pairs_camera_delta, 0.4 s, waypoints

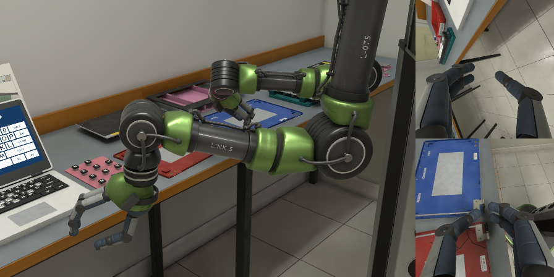R 105 -61 1493, 50 50 71, 71 24 -66, 13, tips 0 -15 145, 12 14 146, -12 14 146. L -216 174 915, -70 68 24, 71 62 32, 36, tips 0 27 145, 12 -26 146, -12 -26 146. Base. Camera 605, -1 -92 -39

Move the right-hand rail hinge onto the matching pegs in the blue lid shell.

R: position x=-22 y=+20 z=-21 rotation rx=+1.2 ry=-4.6 rz=-1.8 grip=-1 thumb thumb_x=+0 thumb_y=+0 thumb_z=+0 index index_x=+0 index_y=+0 index_z=+0 middle middle_x=+0 middle_y=+0 middle_z=+0 | L: position x=+0 y=+0 z=+0 grip=+1 thumb thumb_x=+0 thumb_y=+0 thumb_z=+0 index index_x=+0 index_y=+0 index_z=+0 middle middle_x=+0 middle_y=+0 middle_z=+0
